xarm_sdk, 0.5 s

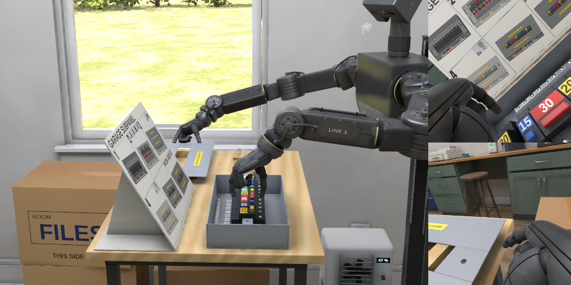R 663 -378 18, 16 73 -67, 98 -21 0, 60, tips 13 -11 103, 13 88 104, 5 36 62, -9 34 56, -18 32 50. L 595 393 112, -1 1 -100, -97 22 1, 37, tips 12 -6 104, 13 -73 105, 5 -37 59, -8 -34 52, -18 -33 47. Base. Camera 861 1698 619, -14 -95 -27, -99 15 -1
right.set_servo_cartesian([663.3, -377.7, 18.1, -179.9, -48.0, 77.6])
right.set_gripper_position(637)
right.move_thumb(13.0, -10.6, 103.2)
right.move_index(13.1, 88.4, 104.0)
right.move_middle(5.3, 36.4, 62.0)
right.move_ring(-8.6, 34.0, 55.7)
right.move_little(-18.0, 32.5, 49.7)
left.set_servo_cartesian([595.0, 392.6, 112.3, 179.5, 0.5, -102.9])
left.set_gripper_position(386)
left.move_thumb(12.0, -5.6, 104.2)
left.move_index(12.6, -72.6, 105.0)
left.move_middle(5.3, -37.1, 59.2)
left.move_ring(-8.1, -33.8, 52.2)
left.move_little(-17.9, -32.8, 46.5)
base.move(0.0, 0.0, 0.0)

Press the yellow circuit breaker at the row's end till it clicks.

right.set_servo_cartesian([663.3, -377.8, 17.9, -179.9, -48.0, 77.6])
right.set_gripper_position(633)
right.move_thumb(13.6, -9.9, 103.4)
right.move_index(13.1, 88.6, 103.9)
right.move_middle(5.3, 36.4, 62.1)
right.move_little(-17.8, 32.6, 49.6)
left.set_servo_cartesian([600.2, 420.0, 113.8, 180.3, -23.0, -103.0])
left.set_gripper_position(393)
left.move_thumb(12.1, -5.5, 104.2)
left.move_index(12.6, -72.8, 105.0)
left.move_middle(5.3, -36.9, 61.7)
left.move_ring(-8.1, -33.8, 54.2)
left.move_little(-18.0, -33.4, 49.3)
base.move(0.0, -0.1, 0.0)
